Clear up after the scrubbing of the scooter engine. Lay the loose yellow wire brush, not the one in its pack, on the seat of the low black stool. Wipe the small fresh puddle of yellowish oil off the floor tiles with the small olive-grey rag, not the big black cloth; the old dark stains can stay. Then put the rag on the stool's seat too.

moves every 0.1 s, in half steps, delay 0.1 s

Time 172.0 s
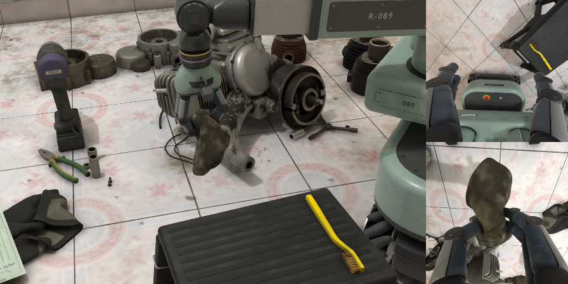C534 R493645485502600501406503466007t500484643i512509645m488508645e516587490 L587593381500600500416500554126t500575645i512426647m488426647e605543395

R526404396497470501500
R529408393500468500500
R530412389500466500500
R532418386500466500500
R531424383498464499500
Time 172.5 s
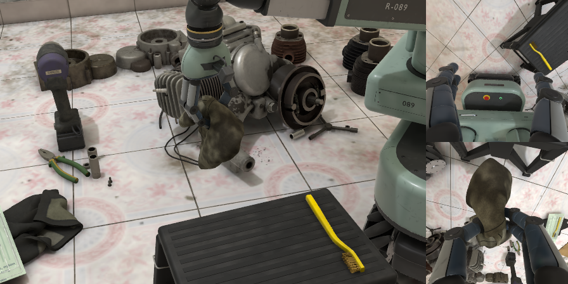C534 R498625461501600501417502444007t500484643i512509645m488508645e520569469 L587593381500600500416500554126t500575645i512426647m488426647e605543395

R531434378498464499500
R530442374498462499500
R530452370500462500500i500481491
R529460367499462502500
R530472363499462502500
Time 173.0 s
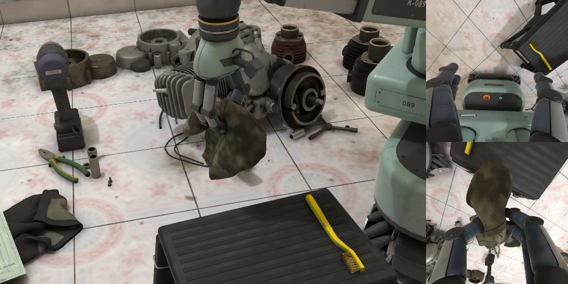C534 R503614438501600501432502427007t500484643i512509645m488508645e523561452 L587593381500600500416500554126t500575645i512426647m488426647e605543395

R531482361499462502500
R531496361500462500500
R533512367500462500500
R534542386498466499500
R532574412498472499500
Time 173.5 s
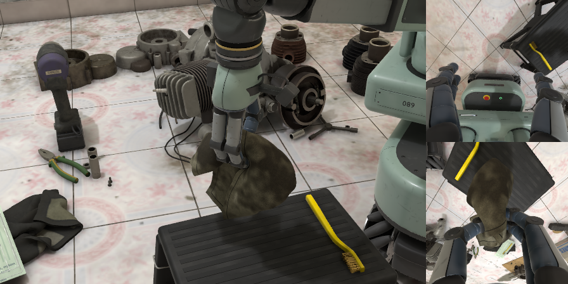C534 R510614408500600502455502411007t500484643i512510645m488508645e528559423 L587593381500600500416500554126t500575645i512426647m488426647e605543395

R522596446
R513608473
R506602492
R503590499
R502572501499498502500
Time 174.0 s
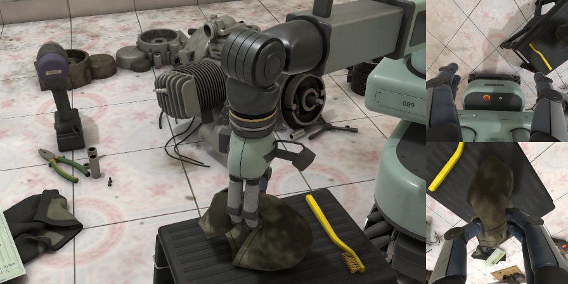C534 R513632401501600501461501408007t500484643i512510645m488508645e530573418 L587593381500600500416500554126t500575645i512426647m488426647e605543395

R500556500
R500534500
hold
hold
hold
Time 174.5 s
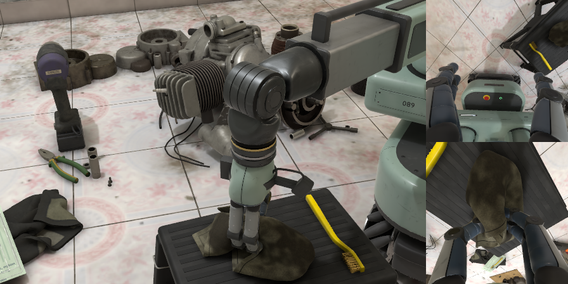C534 R513642401500600501461501408007t500485643i512510645m488508645e531582418 L587593381500600500416500554126t500575645i512426647m488426647e605543395

hold
Rt500518492i500485493m500487494
Rt500499500i500506500m500508501
Rt500475503i500527502m500531503
Rt500467502i500534501m500538501
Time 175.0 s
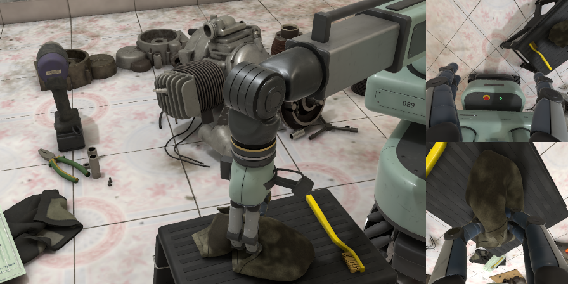C534 R513642401500600501462501408014t500483644i512514646m488513646e531582418 L587593381500600500416500554126t500575645i512426647m488426647e605543395

Rt500467500i500535499m500534499
Rt500484499i500519498m500517498
Rt500496499i500507499m500506499
Rt500501500
R500496500m500499500
